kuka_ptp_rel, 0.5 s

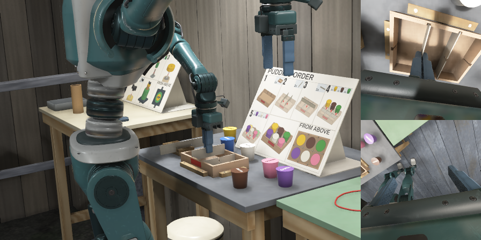R joints -11 114 21 123 -66 85 -142, 340 -339 1174, 0 0 -100, 0 -100 0, 110. L joints 71 50 -114 120 -123 65 -82, 308 195 851, 0 0 -100, 30 -95 0, 1. Torso joints 501. Base. Camera -132 -1571 1367, 19 96 -22, 98 -21 -6

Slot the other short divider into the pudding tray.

L: PTP_REL {A1 -1.46, A2 -0.77, A3 -0.35, A4 -1.77, A5 -1.18, A6 -1.22, A7 -0.01}
L: GRIP(0.2)
